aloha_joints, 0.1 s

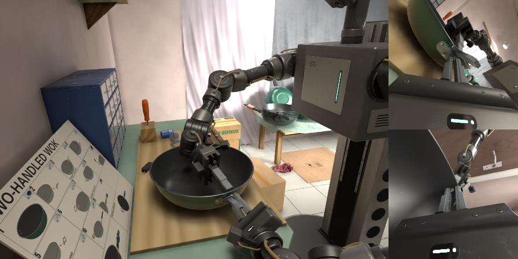R joints 83 -6 -127 55 25 43 -170, 536 216 90, -31 91 -28, 0 29 96, 12. L joints 56 58 -93 86 19 58 -67, 523 248 75, 13 -99 8, -72 -4 69, 7. Torso joints 596. Base. Camera 695 733 475, -14 -92 -36, -98 17 -5
[0.971, 1.019, -1.623, 1.496, 0.326, 1.016, -1.171, 0.06, 1.456, -0.103, -2.216, 0.966, 0.441, 0.746, -2.972, 0.11, 0.596, 0.000, 0.000, 0.000]

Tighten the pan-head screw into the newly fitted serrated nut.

[0.973, 1.016, -1.623, 1.498, 0.324, 1.011, -1.171, 0.00, 1.454, -0.101, -2.214, 0.965, 0.437, 0.751, -2.965, 0.11, 0.596, 0.000, 0.000, 0.000]
